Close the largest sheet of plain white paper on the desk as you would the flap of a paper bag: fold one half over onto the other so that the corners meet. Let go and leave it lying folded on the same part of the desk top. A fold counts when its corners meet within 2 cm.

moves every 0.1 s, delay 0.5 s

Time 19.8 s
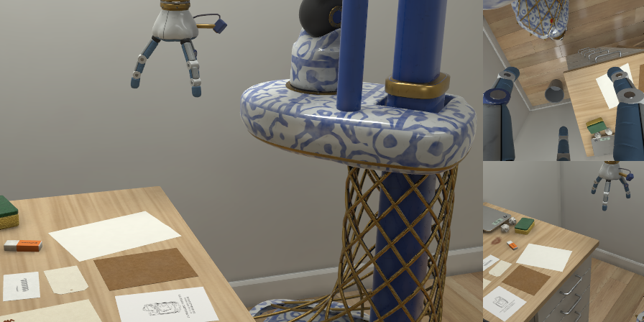C518 R469589648501600500456501410142t500418647i571541647m429541647e523481688

hold
R499501498t500506500i495497500m505497500
R498503495500501500500t500512500i490494500m510494500
R497504493500502500500t500511500i490494500m510494500
R497505492500502500500t500509499i491495499m509495499
R496506490500502500500t500506500i491495500m509495500
R495507488500503500500t500505500i490495500m510495500
R495507487500503500500t500506500i490494500m510494500
R494508487499503501500t500507500i490494500m510494500
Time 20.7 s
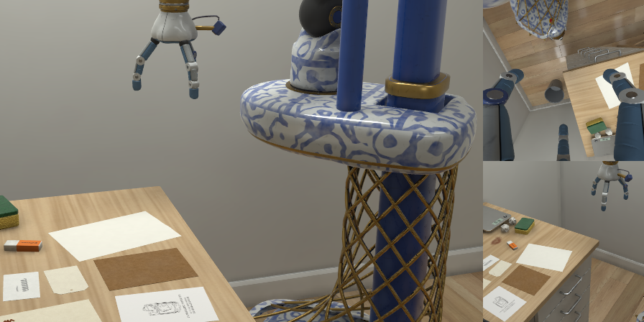C518 R468590647501600500455501411130t500427647i563536647m437536647e522481687

R494509486499503501500t500508500i490494500m510494500
R494509485500503500500t500508500i490494500m510494500
R494509484500504500500t500508500i490494500m510494500
R493510483500504500500t500508500i490494500m510494500
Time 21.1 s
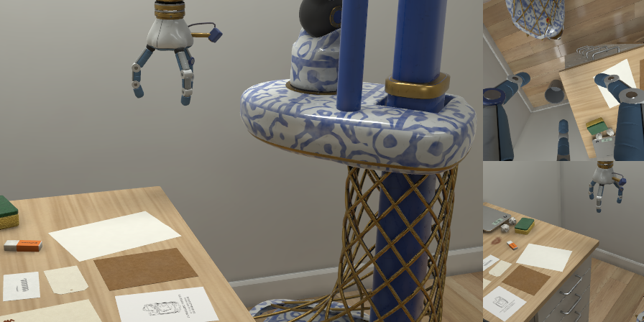C518 R466593642501600501452501412107t500435647i552530647m448530647e518483684

R493511482500504500500t500508500i489494500m511494500
R492511482499504501500t500510500i491495500m509495500
R492511482499504501500t500512500i495497500m505497500
R493511481500504500500t500512500i497498500m503498500
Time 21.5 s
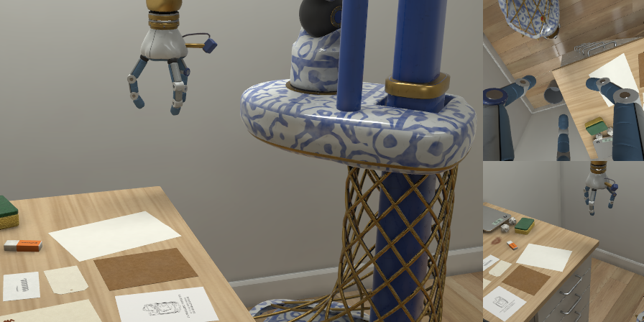C518 R464597635501600501447501415083t500445647i540523647m460523647e514486679

R492511480500505500500t500505500
R492512480499505501500t500507498i489493496m511493496
R492512481499504501500t500503500i499500500m501500500
R492512481500504500500t500504499i497498499m503498499
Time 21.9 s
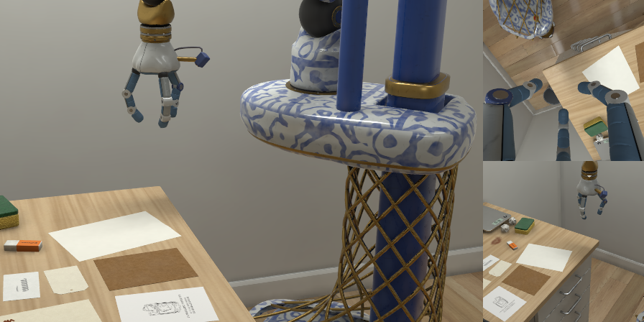C518 R461602627500600500442500418058t500456647i529517647m471517647e509491673

R492512480500505500500t500510498i491495497m509495497
R492512480499505501500t500502501i503502501m497502501
R492512480499504501500t500499501
R492512480499504500500
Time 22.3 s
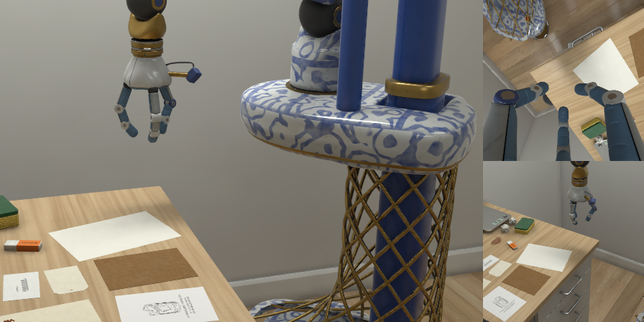C518 R457607618500600500436501423041t500466646i523513645m477513645e505497666

R492511481500504500500
R493511482500504501500
R493511482499504501500
R493510482499504500500
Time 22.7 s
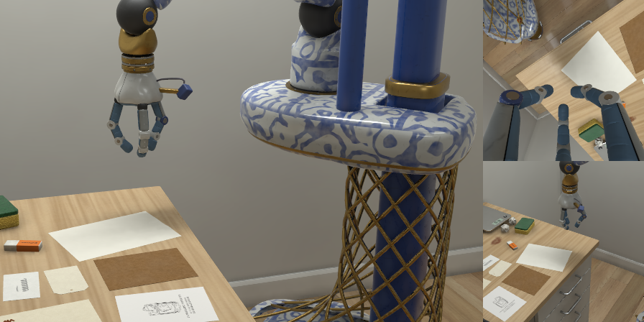C518 R454613609500600500431500428034t500472646i521512645m479512645e501504659

R493510483500504500500
R494510484500504501500
R494509484499504501500
R494509485499503500500
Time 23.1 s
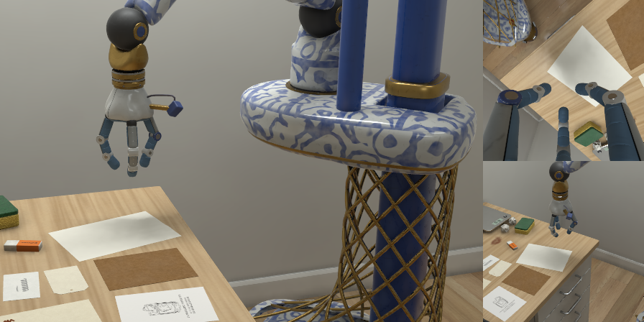C518 R451618600500600501427501432045t500469646i526515647m474515647e498513653

R494508487500503500500
R495507487500503501500
R496506488499502501500
R496506490499502500500
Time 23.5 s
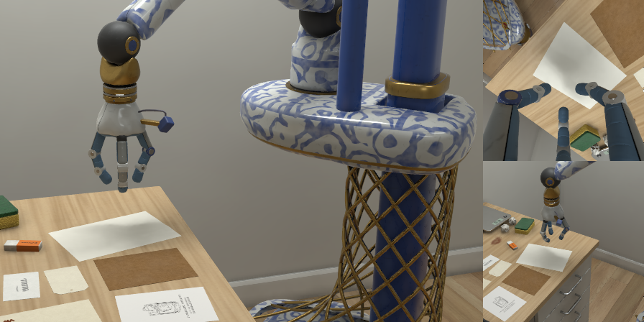C518 R448623593500600501422501437045t500469646i526515647m474515647e496522647

R496506492500502500500
R497505493500502500500
R498502495
hold
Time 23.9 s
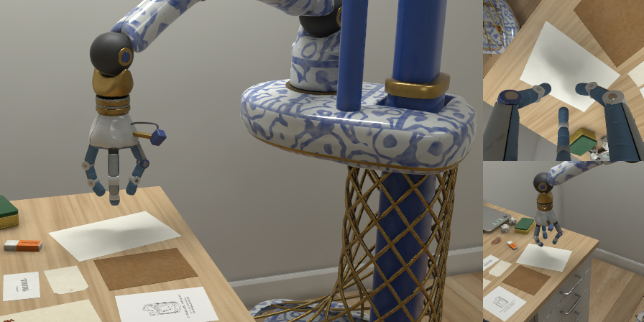C518 R446626586500600501419500441045t500469646i526515647m474515647e495531643

R500500500
hold
hold
R500503500
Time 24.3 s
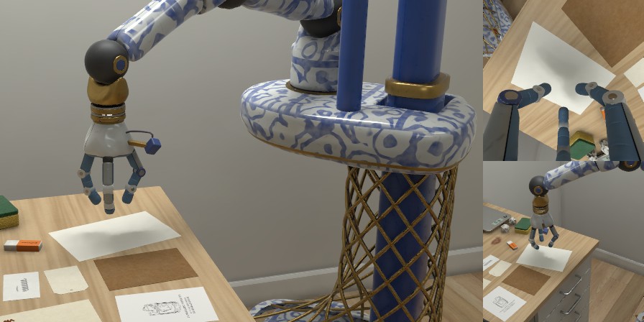C518 R444629583500600500418501443045t500469646i526515647m474515647e494538641

R500508499
R500514499
R499518499
R499519499
R499520499
R500518499
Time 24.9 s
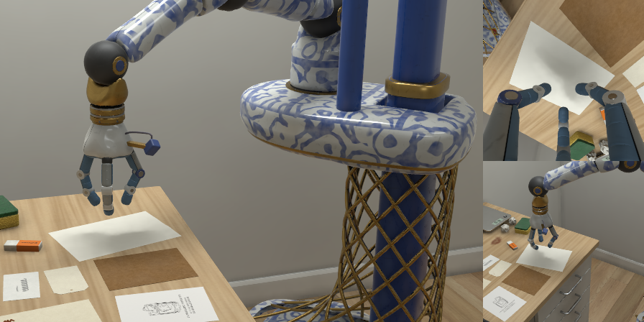C518 R444629583500600500418500443045t500469646i526515647m474515647e493539641

R500514499
R500509500
Ri501501500
R500505500
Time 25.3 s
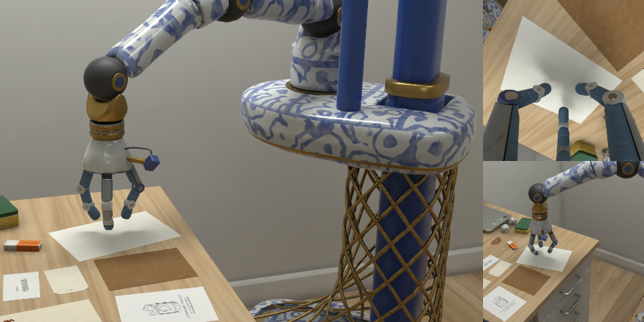C518 R444637582500600500418501443045t500469646i526515647m474515647e493545640

Rm499501500
Ri501501501
hold
R500505501e494501506
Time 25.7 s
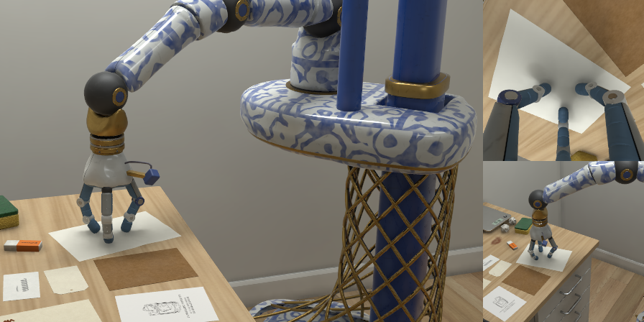C518 R444642582500600500418500443045t500469646i526515646m474515646e492549639

R500506501i502501501m499501501e489503510
Rt500500501e488505512
Rm499501501e489506512
R499506501e489509511
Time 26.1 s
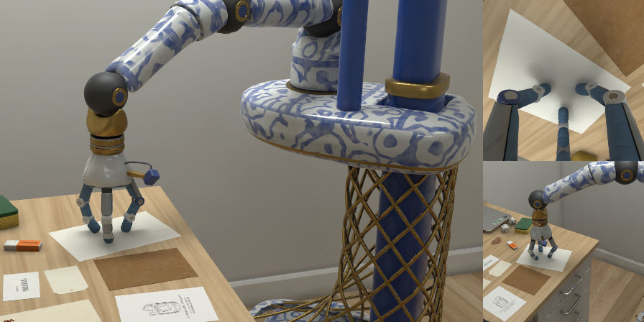C518 R444642582500600500418500443045t500469646i526515646m474515646e492550639

Rm499501501e490510510
R499507502i502501501e490509511
Re489512510
R503507503501501501500m498501501e491506511
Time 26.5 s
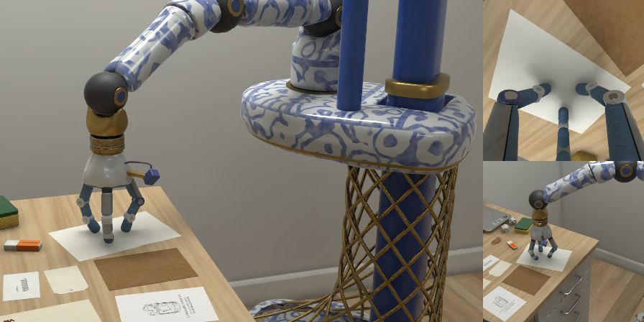C518 R444642582500600500418500443045t500469646i526515646m474515646e488550643

R509507504500503501500i502501502e491495511
R516507506500504500500t500498501
R523507509501505499500i502498502
R528507511501506499500t500496502m498498501
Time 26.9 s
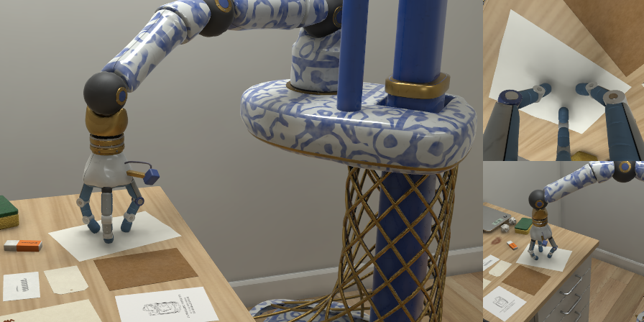C518 R444642581500600500418500443045t500470647i526515646m474515646e484553647

R531507512501507499500t500495501i504496501
R533507512501508499500m499497501
R533507512501508499500t500494502i505495501
R532507512501507498500t500494502m498497500
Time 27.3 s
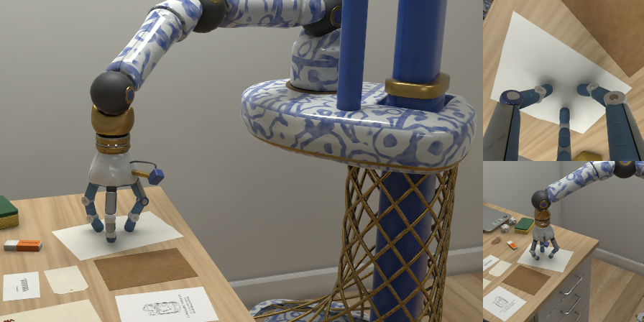C518 R447642583499600499416499446045t500472646i526518647m474518647e480550652

R529507511501507498500i504496501m498497500
R526506510501506499500t500494502
R521506508501504499500t500493502
R515507506500503503500
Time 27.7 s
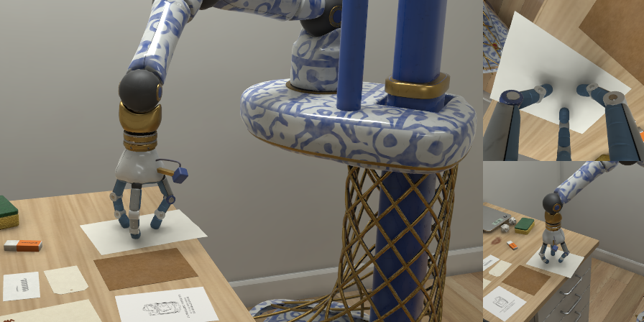C518 R459641587499600499410498456045t500472646i525518647m473517647e480539656

R509508504498502510500t500500499m498499501e513486492
R507508503497500515500t500504499m497499501
R505508502496500516500t500504499
R505508501496500516500i503496501
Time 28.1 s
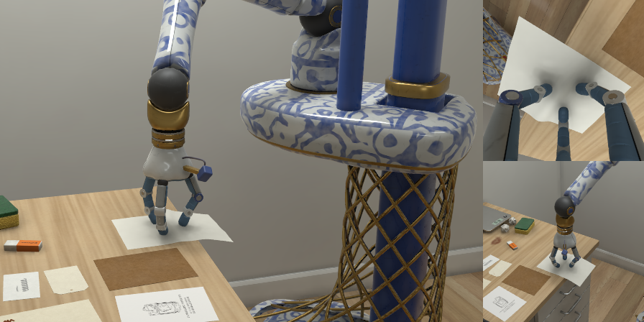C518 R471641592499600499406499465044t500471646i527515647m474515647e482531658

R504508501496500516500
R504508501496500516500
R503508501496500516500i504496501m498499501
R501507500497499512500
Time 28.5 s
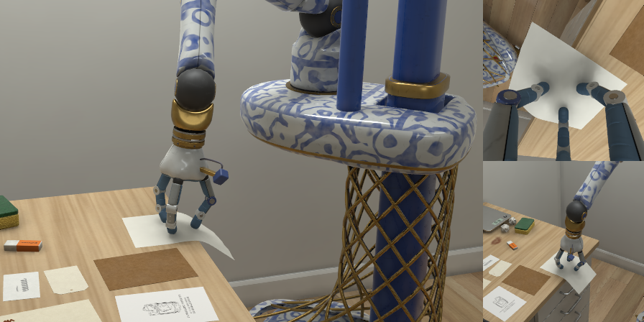C518 R474642593485599495407484468048t500467647i527517647m474515646e488523655

R498505499
R496505499500500501500
Ri505496501
Ri505497501m500500501
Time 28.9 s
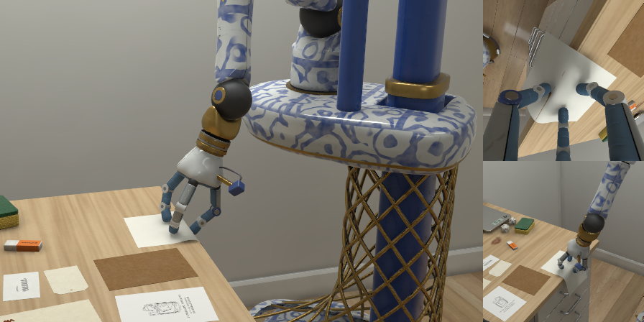C518 R475643593461591487414459471046t500469647i526516647m473515646e505517644

R497505500500500499500t500502499
hold
Ri506498501
R496504500502500496500t500503499m501499500
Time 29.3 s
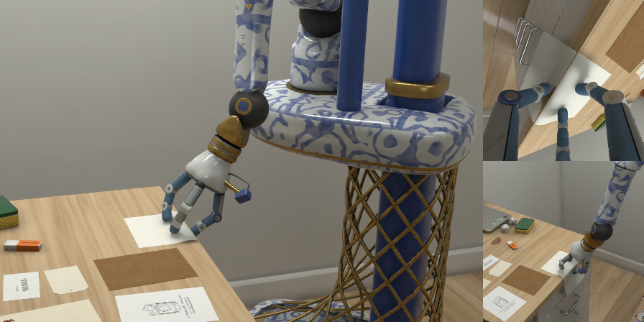C518 R475644593451586483419448472046t500468647i526515646m472515647e511517640

R495503500504500490500
R494503500505500485500
R494503499506500483500i500500501m503498500
R494503499506500483500t500501500i498501501m503499500
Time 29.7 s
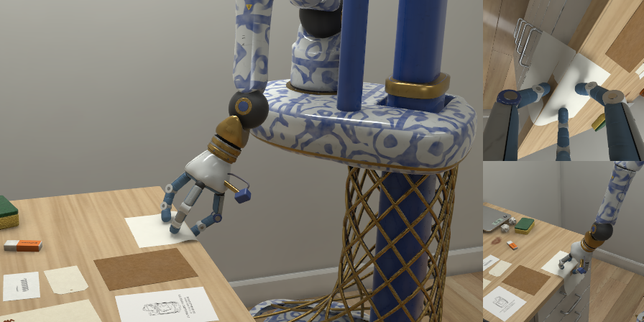C518 R475644593451586483419448472047t500468647i526514646m472516647e511517640

R494503500505500483500
R494504500505500484500
R494504500505500485500
R494504500504500486500i498502500
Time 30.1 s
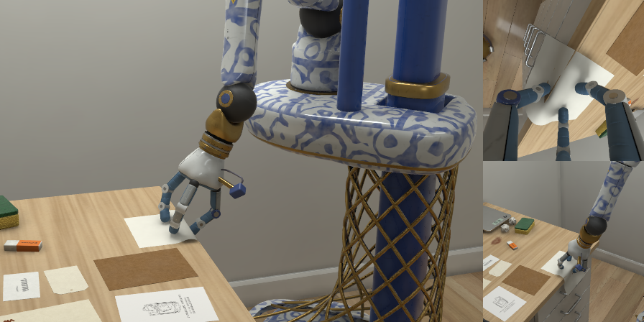C518 R474643593462592487413460470046t500468646i527513646m473515647e505517643

R493504500503500488500t500502499
R493504499502501491500m502501500
R494505499501500496500
R494505499500500500500
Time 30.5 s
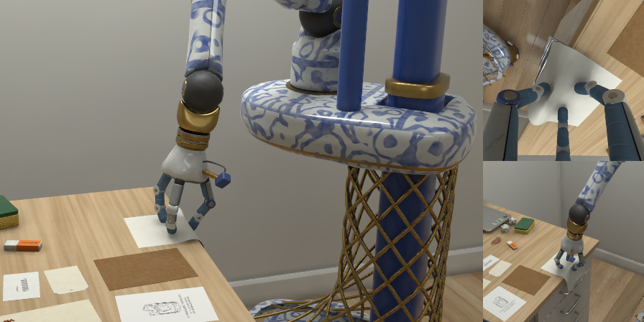C518 R473642593484599495407483468045t500467647i526513646m474514646e490523653

R494505499
R494505500500500501500
Rt500504500
hold
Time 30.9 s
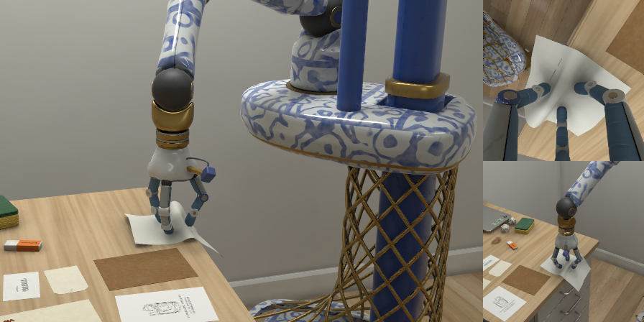C518 R471642592501600500405501468043t500468646i526512645m474511646e483531656

hold
hold
hold
R495504499501500498500
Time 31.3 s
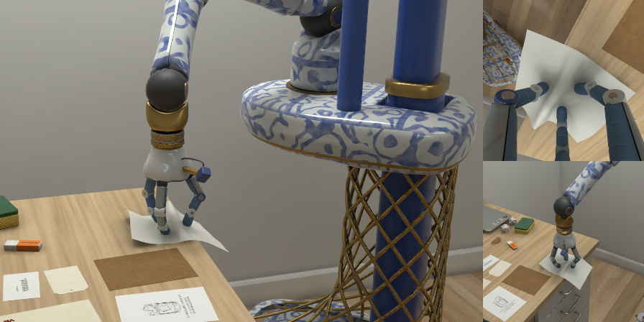C518 R469642591501600500405501467045t500465647i526512645m475511645e483532656

R493504499502500495500
R491504499500500498500
R490504498499500502500
R493504498499500504500
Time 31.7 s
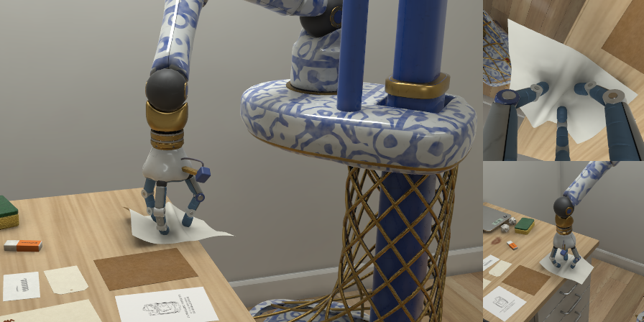C518 R469642591501600500406501467045t500465647i526513645m475511645e483532656

R494505499499500504500i499502501
R495505500
hold
hold
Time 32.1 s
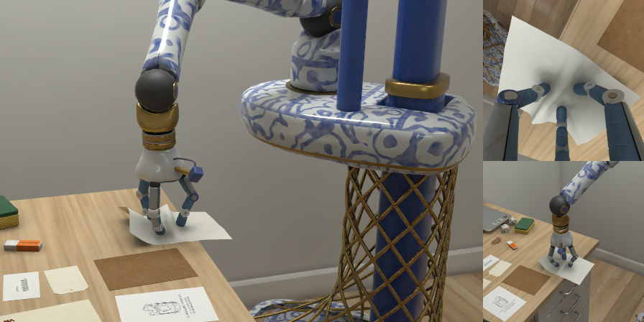C518 R467642591504600501406504467041t500469647i525512645m476510645e481535656

hold
R500503501498500507500
R502501501497500513500
R502499501496501516500
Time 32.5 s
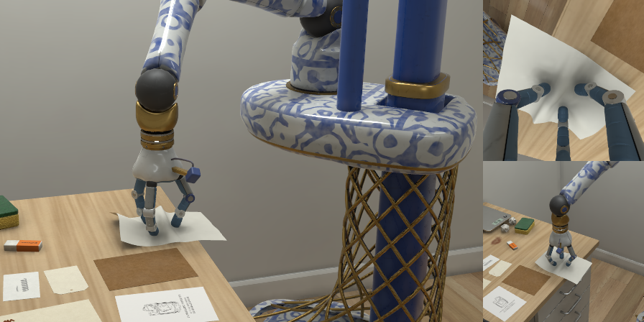C518 R465642590501600500406501467043t500468646i525514646m476513646e482534656

R502499501495500515500t500500501i502501501m498502501
R501500501497500509500
R500501501
hold
R500502501500500501500t500497502m499500500
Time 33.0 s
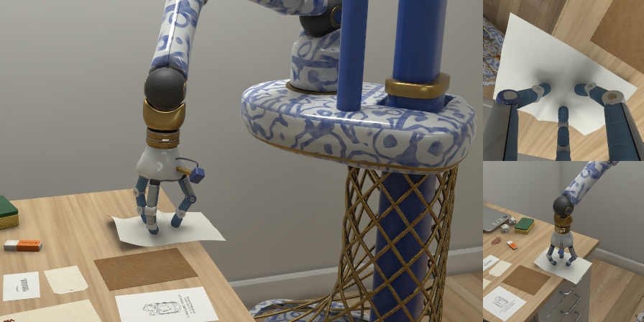C518 R465641590492600498406492467042t500469646i524514646m476514646e484529655

hold
R499501500
R498499500502499496500
R497497500503499492500t500496501
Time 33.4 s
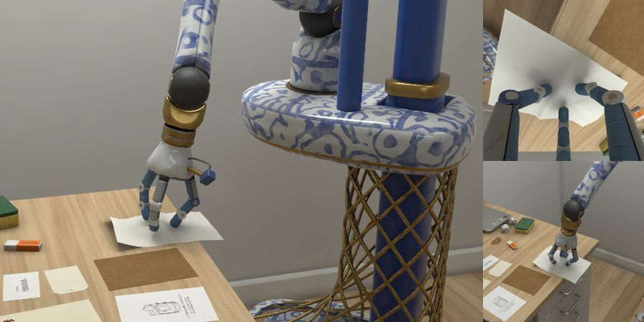C518 R466640590480598493408478468043t500471646i526515647m474515647e490523653

R497498500t500498500
R499499500500500498500t500501499
hold
hold
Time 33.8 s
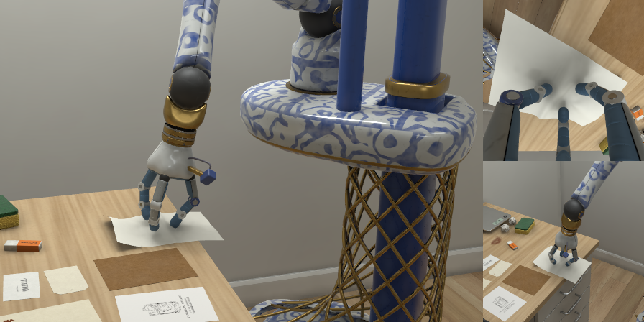C518 R466640590479598493408478468044t500471647i526515647m473515647e491522653

hold
hold
hold
R499499500500500499500
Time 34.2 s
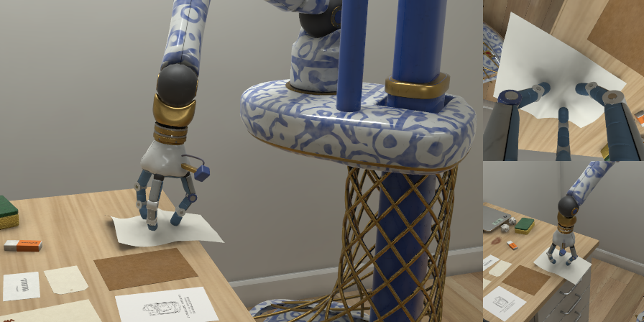C518 R465639590487599495407486467046t500468647i526515647m473515647e487526655

R495499498503499493500
R490499497504499487500
R492499498503500490500
hold
hold
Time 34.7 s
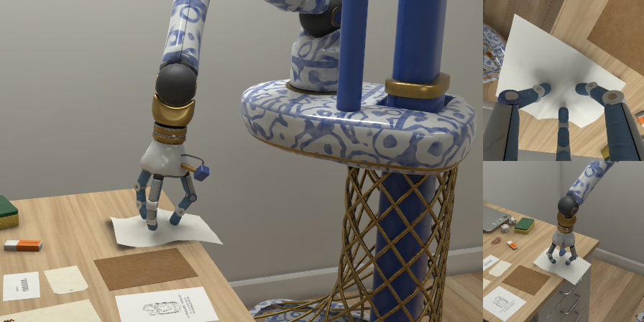C518 R465639590487599495407486467045t500469647i526515647m473515647e487526655

hold
R499504500
R499507500
R499508500
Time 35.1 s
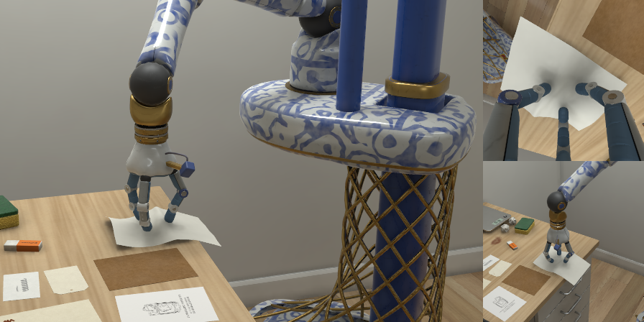C518 R462639589500600500406500466045t500469647i526515647m473515647e482533656

R501507501
R507504502
R514503505
R520503507
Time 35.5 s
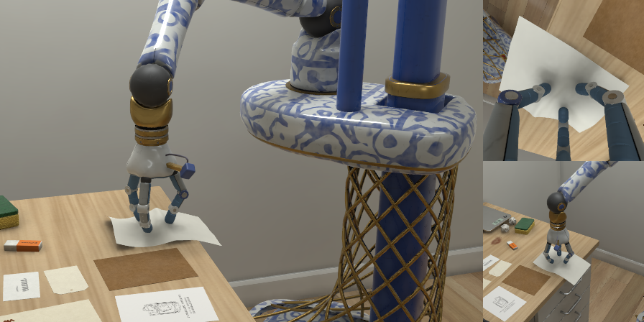C518 R462640589500600500406500466045t500469647i526515647m473515647e482534656

R523503508i501499500
R522503507500501499500
R518503506500501500500
R512504504499500506500i501499500
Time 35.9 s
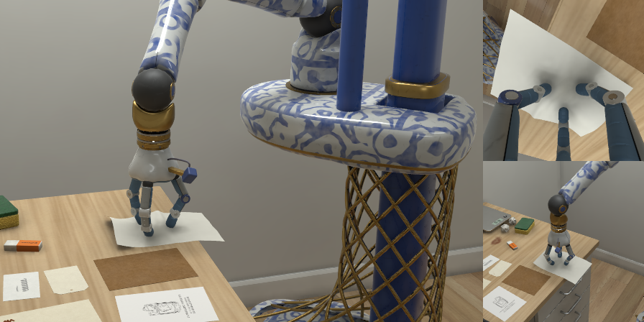C518 R464641590500600500406500466045t500470646i526516647m473516647e482534655

R507504502497500512500m500498500
R505505501495500515500
R504505501495500515500
R504505501495500515500e534486477
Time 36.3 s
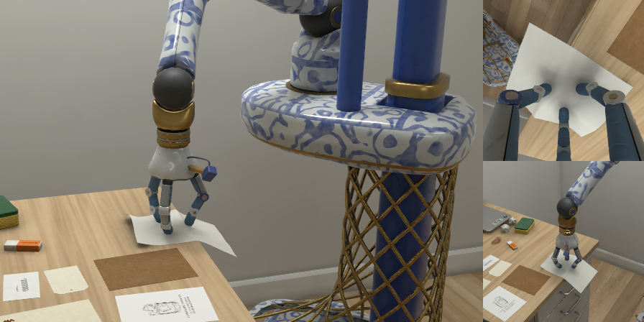C518 R473641593499600499406499467046t500470647i526516646m474516646e484529656

R504505500495500515500e540490474
R504504500496500515500i502499501e547495470
R504504500496500515500
R503504500495500515500m501498500
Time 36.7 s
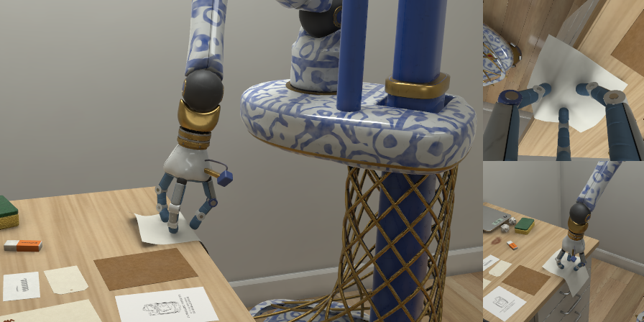C518 R474642594481598493408480468046t500469647i526516646m473516646e493521652

R503504500495500514500
R501503499497500509500m501498500
R499502498
R498501499i501499501
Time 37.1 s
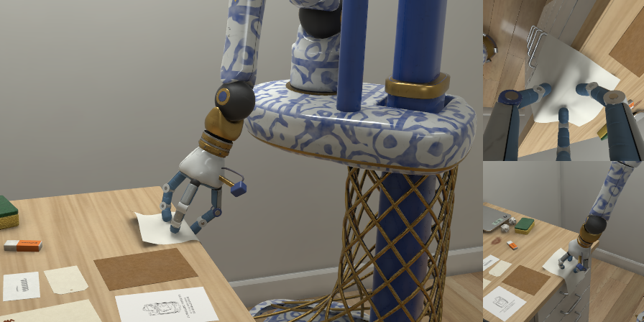C518 R475644594459590486415457470046t500469647i526516646m473516646e511515641

Re502501498
hold
hold
R500502500499500502500
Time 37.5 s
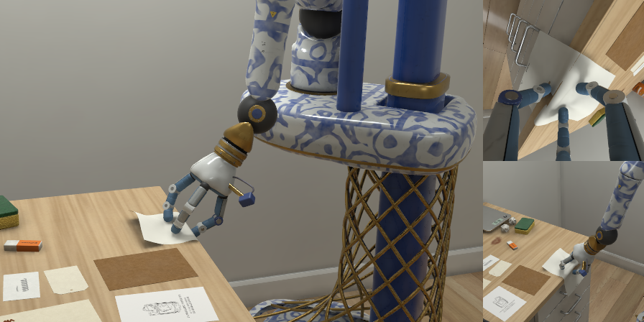C518 R475644594445581481423442473046t500469647i527515647m473515647e523518634

R501503500498500505500t500502499m501500500
R501503500498500506500
R501503500498500506500t500502500i501499500
Rt500502500
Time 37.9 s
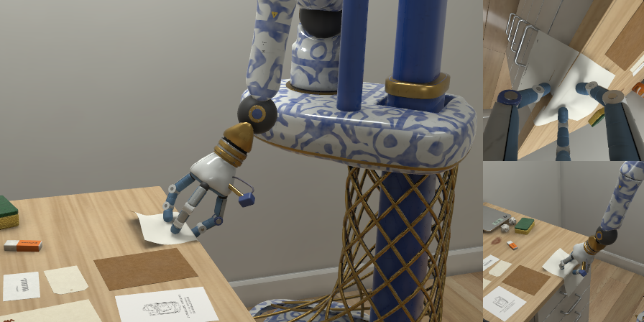C518 R475644594445582481423442473046t500468647i527515647m473514647e523518634

Ri500498499
Rt500502500
Rt500501500i497498499m502498500
R500501500t500504499i493496498m506496498
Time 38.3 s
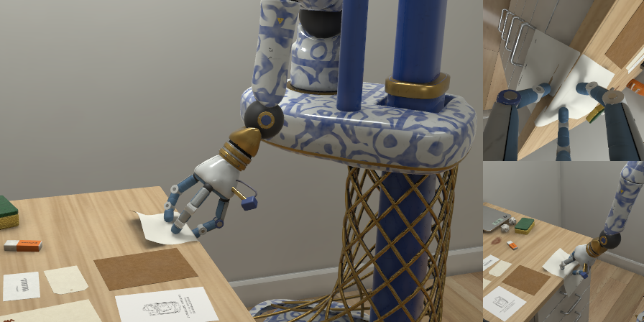C518 R475645594440577479427436475046t500469646i527516647m474515647e524519632

hold
R500500500t500504499i494496498
Rt500504499m504496499
R500500500t500504499i497497499
R501500500
Rt500504499
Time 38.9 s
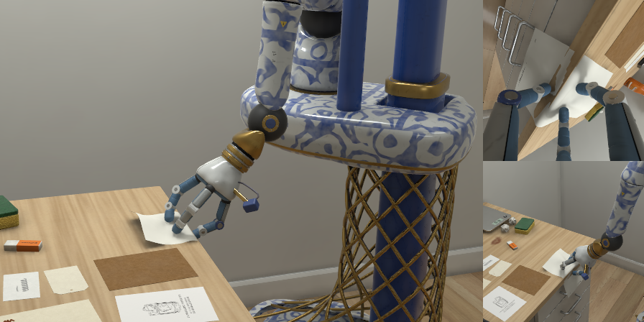C518 R476645594438576478428435475044t500469646i525515647m475516647e525520632

Rt500504499i498498499m502497499
hold
hold
Ri499498500
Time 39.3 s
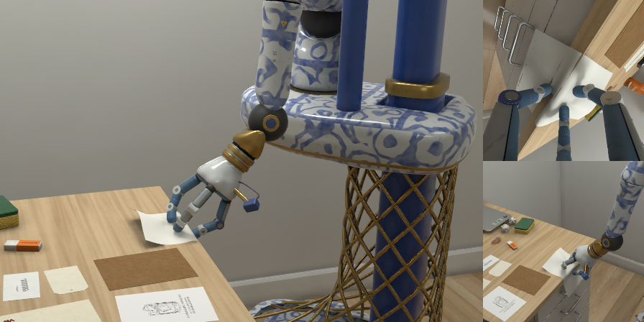C518 R476645594438576478428435475037t500470646i520513645m479514645e525520632

hold
R500500501501500499500
R499499501502500495500i499498500
R498499500502500492500t500503500m501498500
R498499500503500491500i498498500
R498498500504500490500m501498500
R498498500504500489500t500503500m502498500
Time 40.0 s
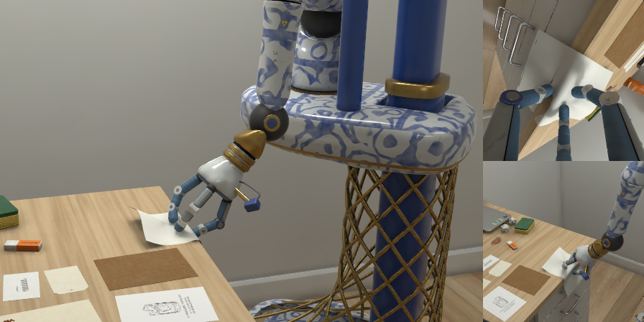C518 R476645594438576478428435475032t500473646i519512645m481512645e525520632

R498499500503500488500i497497499
R498499500503500488500t500503499
R498499500504500487500i497497499m502498499
R498500500504500487500
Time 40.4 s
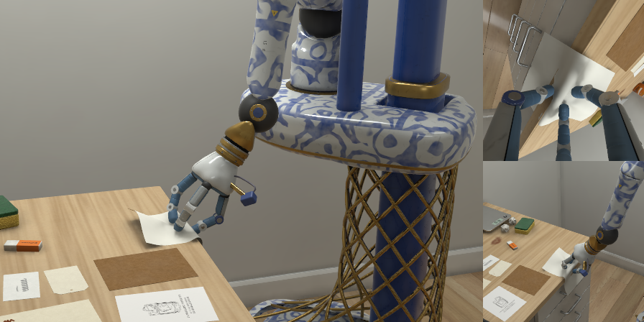C518 R476644594448583482421445472030t500475646i519512645m482511645e523517634

R498500500503500490500t500502500m502498500
hold
hold
Rt500503499i498498500
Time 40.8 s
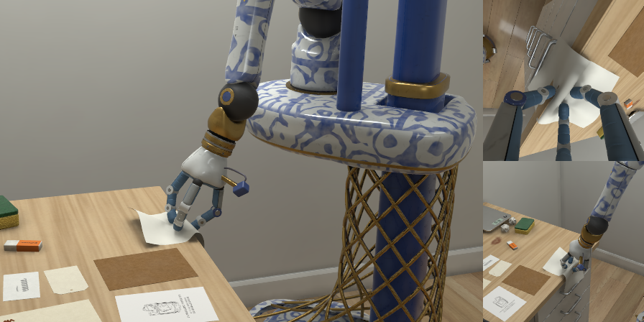C518 R476643594463592487413461470026t500477645i517511645m483511645e516515639

Rm502498500
hold
hold
hold
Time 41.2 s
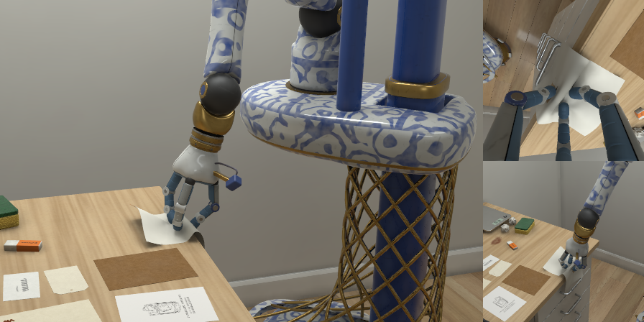C518 R476643594473596490409472469023t500478646i515510644m484510645e503516646

Rt500503499m502498499
hold
R501502501499500504500
R502503501497500511500i499499500
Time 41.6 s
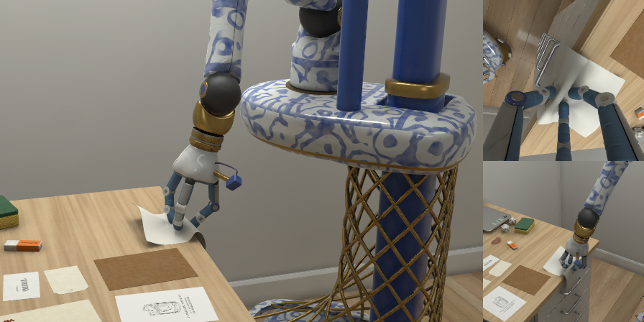C518 R476643594473596490409472469022t500478646i514509645m485510645e503516646

R503504500496500515500
R504503500495500516500
R504503501495500516500e553510474
R504503501496500516500e524511486
R503504501495500516500t500502500e508512490
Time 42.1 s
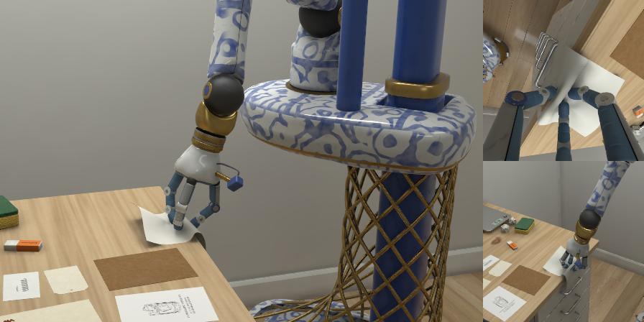C518 R476643594469594489411467469020t500478645i514509644m486509644e505515645

R503504500495500516500e501515491
R502502499e492509497
R499500499500499499500i499497499m501498500e483498506
R497499499502499492500e483491511
